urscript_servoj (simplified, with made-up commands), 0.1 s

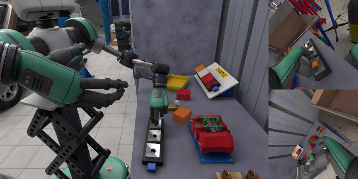R joints 23 62 21 106 105 -82 87, 458 -315 408, 15 98 -14, 78 -20 -60, 96, tips 15 -12 123, 21 106 124, 4 106 125, -13 107 122, -28 104 102. L joints 53 27 -56 88 76 -69 -39, 485 5 53, 1 0 -100, -11 99 0, 17, tips 16 -30 124, 23 -63 125, 6 -62 125, -10 -43 56, -22 -41 51. Torso joints 304. Base. Camera 634 -587 513, -33 83 -45, 94 34 -8
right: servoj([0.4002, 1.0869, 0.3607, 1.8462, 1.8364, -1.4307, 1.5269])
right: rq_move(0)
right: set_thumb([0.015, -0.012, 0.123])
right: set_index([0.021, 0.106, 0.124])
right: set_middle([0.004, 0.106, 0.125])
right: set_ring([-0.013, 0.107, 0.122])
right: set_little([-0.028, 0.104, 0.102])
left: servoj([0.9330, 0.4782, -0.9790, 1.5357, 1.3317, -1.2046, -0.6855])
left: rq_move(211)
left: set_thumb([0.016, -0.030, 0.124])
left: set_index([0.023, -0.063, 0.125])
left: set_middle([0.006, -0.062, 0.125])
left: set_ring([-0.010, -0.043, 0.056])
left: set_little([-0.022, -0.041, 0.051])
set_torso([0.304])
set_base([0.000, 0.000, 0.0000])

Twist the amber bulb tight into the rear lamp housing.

right: servoj([0.4063, 1.0900, 0.3535, 1.8444, 1.8374, -1.4287, 1.5281])
left: servoj([0.9572, 0.4413, -0.9876, 1.4409, 1.4154, -1.2758, -0.8931])
left: rq_move(252)
left: set_thumb([0.014, -0.052, 0.116])
left: set_index([0.021, -0.051, 0.121])
left: set_middle([0.006, -0.050, 0.119])
left: set_ring([-0.011, -0.042, 0.056])
left: set_little([-0.021, -0.041, 0.051])
